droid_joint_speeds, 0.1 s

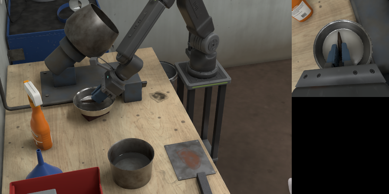R joints -28 24 108 108 -26 96, 462 173 978, 71 -10 -70, -14 -99 0, 11. Camera 576 1381 1835, -19 -79 -58, -97 24 -1

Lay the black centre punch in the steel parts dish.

[-0.02, 0.08, 0.00, -0.15, 0.01, 0.19, 1.00]
